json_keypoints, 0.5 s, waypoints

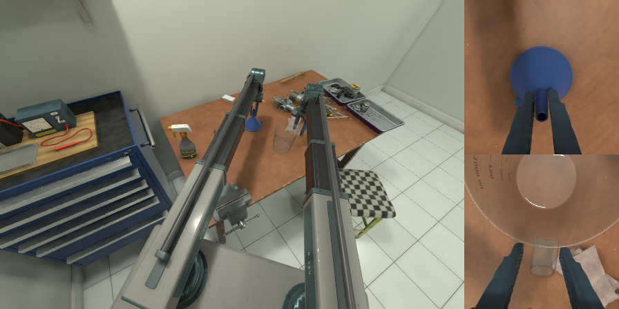R 835 -123 834, 1 0 -100, 72 70 0, 45. L 904 141 834, 1 0 -100, 0 100 0, 17. Camera 35 21 1529, 60 17 -78, 28 -96 0
{"right": {"points": [834.5, -123.1, 953.8, 811.9, -145.8, 833.7, 858.5, -100.6, 833.9]}, "left": {"points": [902.8, 141.0, 953.7, 904.1, 159.8, 833.8, 904.1, 123.0, 833.7]}}

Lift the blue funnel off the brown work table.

{"right": {"points": [834.8, -123.1, 969.3, 812.1, -145.8, 849.2, 858.7, -100.6, 849.4]}, "left": {"points": [904.2, 141.7, 969.1, 904.9, 156.6, 849.2, 904.9, 127.4, 849.1]}}
